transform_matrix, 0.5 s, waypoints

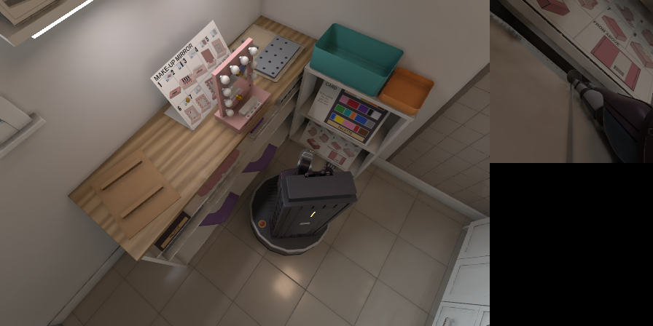R 369 -385 -44, 40 -27 -88, 66 -58 48, 26, tips 47 87 63, 24 122 78, 3 128 85, -15 122 82, -34 104 71. Base. Camera -403 258 1817, 43 0 -90, -7 -100 -4
matrix: 0.640 0.656 0.399 0.369 0.766 -0.582 -0.272 -0.385 0.054 0.480 -0.876 -0.044; gripper: 0.026; thumb: 0.047 0.087 0.063; index: 0.024 0.122 0.078; middle: 0.003 0.128 0.085; ring: -0.015 0.122 0.082; little: -0.034 0.104 0.071
base: 0.000 0.000 0.000

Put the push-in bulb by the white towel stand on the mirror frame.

matrix: 0.643 0.646 0.412 0.364 0.764 -0.583 -0.277 -0.375 0.061 0.493 -0.868 -0.044; thumb: 0.047 0.087 0.062; index: 0.023 0.120 0.081; ring: -0.014 0.121 0.083; little: -0.034 0.104 0.070
